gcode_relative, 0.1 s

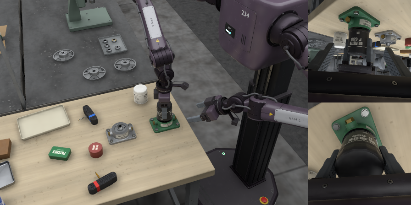R 371 -120 883, 0 0 -100, 46 89 0, 67. L 290 -2 932, 46 -67 -59, 82 57 0, 88. Base. Camera 859 814 1859, -32 -68 -66, -89 45 -3

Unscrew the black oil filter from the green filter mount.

T1 G91 G1 X0.0 Y0.0 Z0.0 A0.0 B0.0 C0.0 S57.3
